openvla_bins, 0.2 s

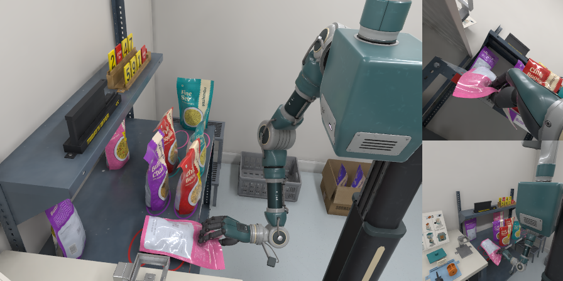R -13 322 1047, -86 43 27, -51 -70 -50, 2, tips 19 52 119, 22 69 129, 4 69 128, -13 65 122, -27 83 109. Base. Camera 850, 5 -83 -55

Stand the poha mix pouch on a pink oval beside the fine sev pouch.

125 115 119 126 134 121 0 128 128 128 128 125 127 128 128 128 128 128 128 128 128 128 128 128 128
